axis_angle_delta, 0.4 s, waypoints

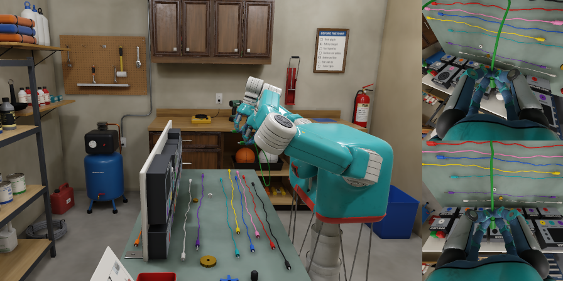R 348 -244 333, 26 0 -97, 69 70 18, 9, tips 0 -8 123, 8 0 122, 0 15 123, -14 0 123. L 343 -33 331, 25 -34 -91, -68 61 -41, 8, tips 0 6 121, 9 0 122, 0 -15 123, -14 0 123. Base. Camera 568 1157 626, -6 -97 -24, -100 6 2

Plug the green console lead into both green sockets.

right position: -0.1 0.0 0.1; gripper: 0.0; thumb: 0.0 1.1 -0.7; index: -1.7 0.0 -1.1; middle: 0.0 -1.9 -1.0; ring: 1.8 0.0 -1.0
left position: -0.1 0.0 0.1; gripper: 0.0; thumb: 0.0 -0.9 -0.5; index: -1.5 0.0 -1.0; middle: 0.0 1.9 -1.1; ring: 1.8 0.0 -1.0
base: 1.3 0.0 0.0
